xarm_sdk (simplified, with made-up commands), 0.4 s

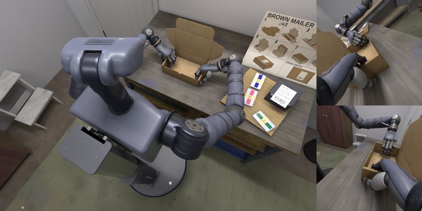R 500 -112 833, -48 15 -86, 4 99 15, 4, tips 20 39 123, 20 58 125, 4 58 124, -12 61 121, -29 61 109. L 545 128 829, -1 -17 -99, 6 98 -17, 37, tips 16 -20 124, 21 -72 125, 4 -73 125, -12 -73 121, -27 -76 109. Base. Camera -68 -258 1722, 32 29 -90, 49 -86 -11
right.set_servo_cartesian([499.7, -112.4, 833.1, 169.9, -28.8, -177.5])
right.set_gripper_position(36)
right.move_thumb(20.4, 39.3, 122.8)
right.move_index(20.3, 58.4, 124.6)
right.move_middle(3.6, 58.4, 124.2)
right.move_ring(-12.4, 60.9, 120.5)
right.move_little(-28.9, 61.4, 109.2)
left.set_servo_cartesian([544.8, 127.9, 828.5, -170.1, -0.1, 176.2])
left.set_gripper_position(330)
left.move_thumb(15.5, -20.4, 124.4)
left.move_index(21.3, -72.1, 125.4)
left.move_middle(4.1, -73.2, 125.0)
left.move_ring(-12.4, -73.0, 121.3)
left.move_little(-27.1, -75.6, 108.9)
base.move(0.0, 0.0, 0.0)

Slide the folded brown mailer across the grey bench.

right.set_servo_cartesian([499.3, -114.7, 828.7, 169.9, -31.1, -178.0])
right.set_gripper_position(0)
right.move_thumb(20.2, 57.3, 114.8)
right.move_index(19.8, 45.8, 119.8)
right.move_middle(3.9, 54.8, 122.8)
right.move_ring(-12.5, 60.7, 120.4)
right.move_little(-28.4, 62.2, 109.2)
left.set_servo_cartesian([544.1, 127.5, 828.7, -170.1, 0.0, 176.2])
left.set_gripper_position(329)
left.move_thumb(15.6, -20.2, 124.2)
left.move_index(21.4, -72.4, 125.5)
left.move_middle(4.0, -73.3, 125.1)
left.move_ring(-12.4, -72.4, 121.2)
left.move_little(-27.1, -76.5, 109.0)
base.move(11.7, 0.0, 0.1)
